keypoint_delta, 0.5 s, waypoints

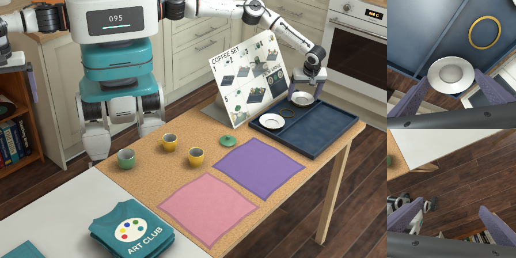R -586 857 1273, 0 100 0, -96 0 -27, 128. L 478 1105 1685, 0 95 31, -100 0 -2, 102. Base. Camera 1931, 0 61 80, 100 -1 0

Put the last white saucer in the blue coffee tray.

R500500500 L499508500486500499516500499 B500500500
